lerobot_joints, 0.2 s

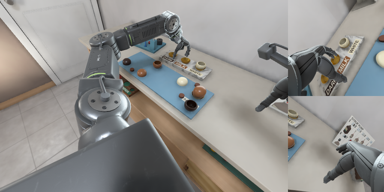R joints 138 5 -112 100 -83 67 -88, 468 74 206, 0 0 -100, 100 0 0, 81, tips 13 -10 103, 18 89 104, 3 90 105, -11 90 102, -24 88 86. L joints 73 79 -64 85 87 -62 -2, 543 488 96, 1 1 -100, -99 12 -1, 69, tips 13 2 105, 20 -80 106, 5 -80 106, -8 -34 55, -18 -33 50. Torso joints 579. Base. Camera 89 70 445, 30 56 -77, 88 -47 0
{"right_j1.pos": 137.6, "right_j2.pos": 5.2, "right_j3.pos": -112.5, "right_j4.pos": 100.4, "right_j5.pos": -82.7, "right_j6.pos": 67.2, "right_j7.pos": -88.3, "right_grip.pos": 100, "right_thumb_x.pos": 12.5, "right_thumb_y.pos": -10.4, "right_thumb_z.pos": 103.3, "right_index_x.pos": 17.8, "right_index_y.pos": 89.0, "right_index_z.pos": 104.3, "right_middle_x.pos": 3.3, "right_middle_y.pos": 89.6, "right_middle_z.pos": 105.3, "right_ring_x.pos": -10.5, "right_ring_y.pos": 89.9, "right_ring_z.pos": 102.2, "right_little_x.pos": -23.7, "right_little_y.pos": 87.8, "right_little_z.pos": 85.8, "left_j1.pos": 73.3, "left_j2.pos": 78.8, "left_j3.pos": -63.6, "left_j4.pos": 84.9, "left_j5.pos": 86.7, "left_j6.pos": -62.0, "left_j7.pos": -2.2, "left_grip.pos": 86, "left_thumb_x.pos": 12.8, "left_thumb_y.pos": 1.8, "left_thumb_z.pos": 104.9, "left_index_x.pos": 20.0, "left_index_y.pos": -80.1, "left_index_z.pos": 105.7, "left_middle_x.pos": 5.0, "left_middle_y.pos": -80.5, "left_middle_z.pos": 105.8, "left_ring_x.pos": -8.4, "left_ring_y.pos": -34.1, "left_ring_z.pos": 55.4, "left_little_x.pos": -18.3, "left_little_y.pos": -33.1, "left_little_z.pos": 49.5, "t1.pos": 579.2, "forward.pos": 0.0, "left.pos": 0.0, "turn_left.pos": 0.0}

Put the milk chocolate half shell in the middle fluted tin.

{"right_j1.pos": 137.6, "right_j2.pos": 5.2, "right_j3.pos": -112.5, "right_j4.pos": 100.4, "right_j5.pos": -82.8, "right_j6.pos": 67.2, "right_j7.pos": -88.3, "right_grip.pos": 100, "right_thumb_x.pos": 12.5, "right_thumb_y.pos": -10.3, "right_thumb_z.pos": 103.3, "right_index_x.pos": 17.8, "right_index_y.pos": 89.0, "right_index_z.pos": 104.3, "right_middle_x.pos": 3.3, "right_middle_y.pos": 89.6, "right_middle_z.pos": 105.3, "right_ring_x.pos": -10.6, "right_ring_y.pos": 89.9, "right_ring_z.pos": 102.2, "right_little_x.pos": -23.7, "right_little_y.pos": 87.8, "right_little_z.pos": 85.8, "left_j1.pos": 69.5, "left_j2.pos": 90.0, "left_j3.pos": -63.6, "left_j4.pos": 89.6, "left_j5.pos": 95.0, "left_j6.pos": -58.9, "left_j7.pos": -8.7, "left_grip.pos": 86, "left_thumb_x.pos": 12.9, "left_thumb_y.pos": 1.7, "left_thumb_z.pos": 104.9, "left_index_x.pos": 20.0, "left_index_y.pos": -80.3, "left_index_z.pos": 105.7, "left_middle_x.pos": 5.0, "left_middle_y.pos": -80.7, "left_middle_z.pos": 105.8, "left_ring_x.pos": -8.4, "left_ring_y.pos": -34.1, "left_ring_z.pos": 55.5, "left_little_x.pos": -18.2, "left_little_y.pos": -33.1, "left_little_z.pos": 49.6, "t1.pos": 579.2, "forward.pos": 0.0, "left.pos": -0.1, "turn_left.pos": 0.0}
